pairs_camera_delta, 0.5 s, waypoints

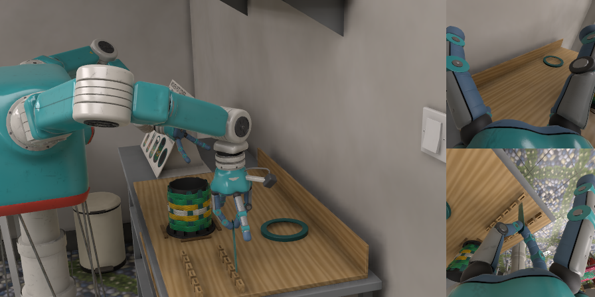R 21 156 1234, 5 95 29, -96 13 -26, 0, tips 0 -4 123, 93 0 111, 0 6 123, -93 0 112. L -61 -42 1814, 90 22 -38, -25 -46 -85, 126, tips 0 94 109, 92 0 111, 0 -94 110, -95 0 109. Base. Camera 1492, -4 -96 -29

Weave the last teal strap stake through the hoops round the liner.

R: position x=-49 y=-71 z=+69 rotation rx=-0.7 ry=-15.8 rz=-4.9 thumb thumb_x=+0 thumb_y=+6 thumb_z=-3 index index_x=-9 index_y=+0 index_z=+6 middle middle_x=+0 middle_y=-8 middle_z=-5 ring ring_x=+6 ring_y=+0 ring_z=+4 | L: position x=+0 y=+0 z=+0 thumb thumb_x=+0 thumb_y=-1 thumb_z=+0 index index_x=+2 index_y=+0 index_z=-1 middle middle_x=+0 middle_y=+0 middle_z=+0 ring ring_x=+1 ring_y=+0 ring_z=+0 | base forward=+0 left=+0 turn_left=+0.0
